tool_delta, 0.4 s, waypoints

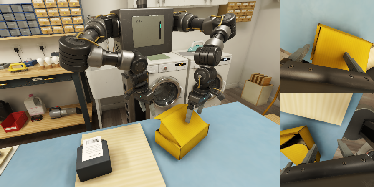R 22 432 639, 21 98 1, -63 13 77, 65. L 243 430 583, -12 99 -3, -71 -10 -70, 110. Base. Camera 1304, -2 45 89, 100 5 0

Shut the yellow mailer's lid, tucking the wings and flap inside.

R435494516499500500500 L501500501500501500500 B500500500
